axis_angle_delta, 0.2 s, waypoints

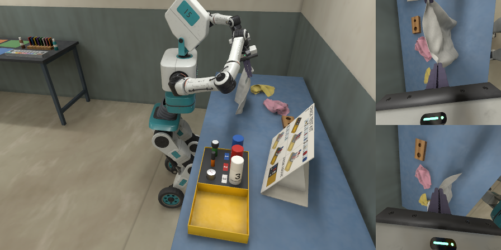R 456 -110 280, 32 20 -92, -94 0 -33, 2. L 458 98 279, 33 -21 -92, -94 0 -34, 2. Base. Camera 187 -1520 888, -6 82 -57, 100 6 -1

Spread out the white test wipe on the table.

right position: -0.9 -0.8 2.9; rotation: 0.09 -0.89 -0.44 2.9; gripper: 0.0
left position: -0.4 -0.7 2.9; rotation: -0.06 -0.85 -0.53 2.9; gripper: 0.2
base: 0.0 0.0 0.0
